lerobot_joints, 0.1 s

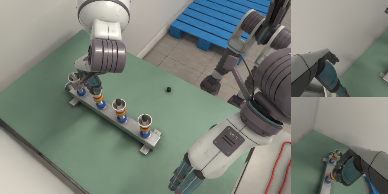R joints 105 31 -102 87 69 -107 146, 756 -201 186, 0 0 -100, 0 -100 0, 12, tips 19 37 153, 34 70 155, 9 69 154. L joints 66 43 -34 112 43 -95 39, 730 242 322, 0 0 -100, -100 0 0, 119, tips 21 13 152, 30 -130 154, 6 -130 154. Torso joints 523. Base. Camera 900 271 794, -35 -43 -83, -77 64 -2
{"right_j1.pos": 104.7, "right_j2.pos": 30.6, "right_j3.pos": -102.4, "right_j4.pos": 87.1, "right_j5.pos": 68.7, "right_j6.pos": -107.5, "right_j7.pos": 146.1, "right_grip.pos": 10, "right_thumb_x.pos": 19.4, "right_thumb_y.pos": 37.2, "right_thumb_z.pos": 153.2, "right_index_x.pos": 34.2, "right_index_y.pos": 70.3, "right_index_z.pos": 155.2, "right_middle_x.pos": 8.9, "right_middle_y.pos": 69.1, "right_middle_z.pos": 154.1, "left_j1.pos": 66.0, "left_j2.pos": 43.1, "left_j3.pos": -33.8, "left_j4.pos": 111.7, "left_j5.pos": 42.6, "left_j6.pos": -94.9, "left_j7.pos": 39.2, "left_grip.pos": 100, "left_thumb_x.pos": 21.3, "left_thumb_y.pos": 13.5, "left_thumb_z.pos": 151.9, "left_index_x.pos": 30.0, "left_index_y.pos": -129.6, "left_index_z.pos": 153.6, "left_middle_x.pos": 5.8, "left_middle_y.pos": -130.1, "left_middle_z.pos": 154.5, "t1.pos": 522.7, "forward.pos": 0.0, "left.pos": 0.0, "turn_left.pos": 0.0}

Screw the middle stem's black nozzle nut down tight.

{"right_j1.pos": 107.8, "right_j2.pos": 35.1, "right_j3.pos": -106.4, "right_j4.pos": 96.1, "right_j5.pos": 59.8, "right_j6.pos": -96.9, "right_j7.pos": 128.5, "right_grip.pos": 18, "right_thumb_x.pos": 20.4, "right_thumb_y.pos": 31.2, "right_thumb_z.pos": 153.2, "right_index_x.pos": 34.2, "right_index_y.pos": 77.3, "right_index_z.pos": 155.2, "right_middle_x.pos": 8.9, "right_middle_y.pos": 76.1, "right_middle_z.pos": 154.1, "left_j1.pos": 66.2, "left_j2.pos": 43.1, "left_j3.pos": -33.7, "left_j4.pos": 111.7, "left_j5.pos": 42.6, "left_j6.pos": -95.0, "left_j7.pos": 39.2, "left_grip.pos": 100, "left_thumb_x.pos": 21.3, "left_thumb_y.pos": 13.5, "left_thumb_z.pos": 151.9, "left_index_x.pos": 30.0, "left_index_y.pos": -129.5, "left_index_z.pos": 153.6, "left_middle_x.pos": 5.8, "left_middle_y.pos": -130.1, "left_middle_z.pos": 154.5, "t1.pos": 521.9, "forward.pos": -0.1, "left.pos": -0.1, "turn_left.pos": 0.0}
